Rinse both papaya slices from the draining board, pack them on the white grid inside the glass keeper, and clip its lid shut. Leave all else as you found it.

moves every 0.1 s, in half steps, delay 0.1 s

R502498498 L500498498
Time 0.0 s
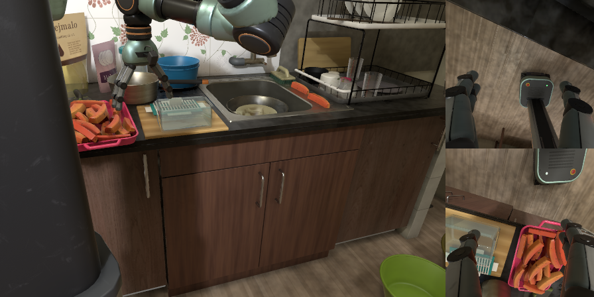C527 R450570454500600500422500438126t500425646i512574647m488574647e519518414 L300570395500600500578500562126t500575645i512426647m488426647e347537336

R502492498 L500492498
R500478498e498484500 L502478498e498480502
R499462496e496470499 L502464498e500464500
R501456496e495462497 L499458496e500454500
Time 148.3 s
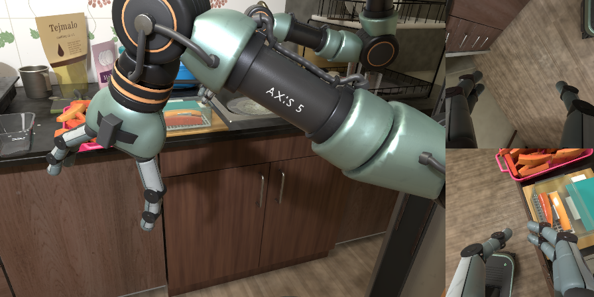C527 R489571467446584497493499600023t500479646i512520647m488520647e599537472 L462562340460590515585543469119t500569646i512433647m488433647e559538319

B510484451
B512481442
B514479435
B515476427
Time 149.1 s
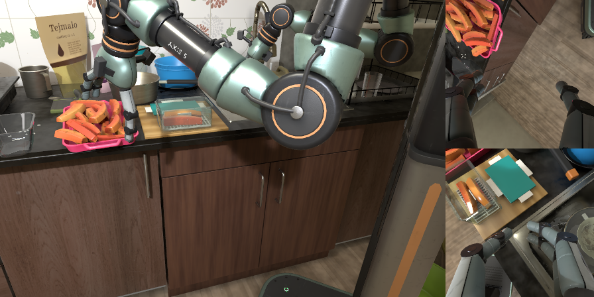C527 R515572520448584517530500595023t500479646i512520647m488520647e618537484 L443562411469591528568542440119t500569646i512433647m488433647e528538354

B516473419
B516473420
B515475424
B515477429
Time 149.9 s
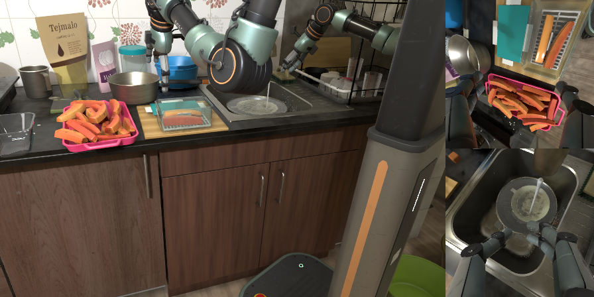C527 R564572562459584536566500575023t500479646i512520647m488520647e644537487 L454562491482591538538542418119t500569646i512433647m488433647e508538406

B506492474
B503495485
hold
hold
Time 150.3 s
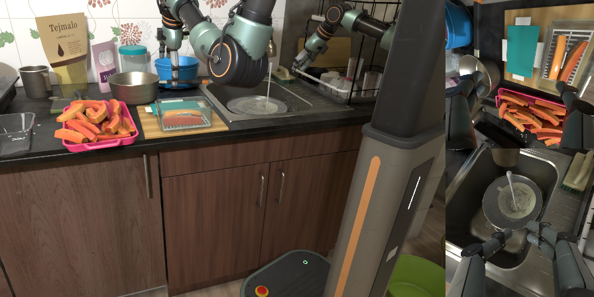C527 R573572567462584538571500571023t500479646i512520647m488520647e649537487 L459562503485591539532542415119t500569646i512433647m488433647e507538417

hold
hold
hold
hold
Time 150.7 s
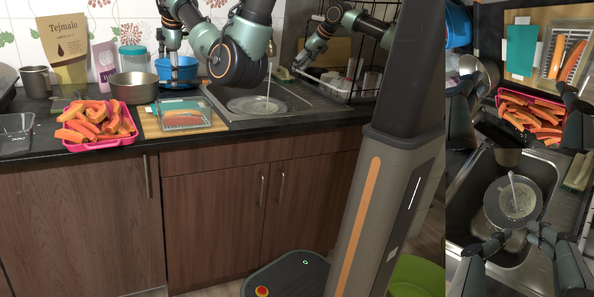C527 R573572566462584539571500571023t500479646i512520647m488520647e649537487 L459562502485591540532542415119t500569646i512433647m488433647e507538417

hold
hold
hold
hold
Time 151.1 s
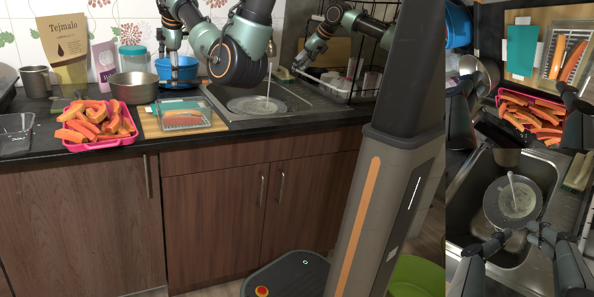C527 R573572566462584538571500571023t500479646i512520647m488520647e649537487 L459562503485591540532542415119t500569646i512433647m488433647e507538417

hold
hold
hold
hold
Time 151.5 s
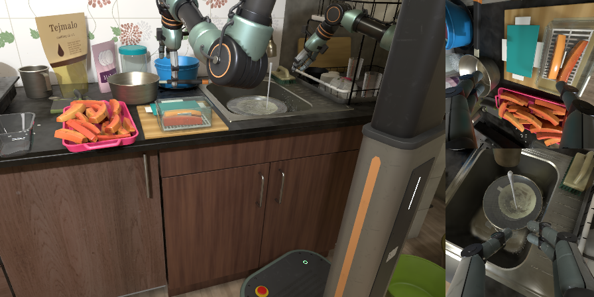C527 R573572566462584538571500571023t500479646i512520647m488520647e649537487 L459562503485591540532542415119t500569646i512433647m488433647e507538417

hold
hold
hold
hold
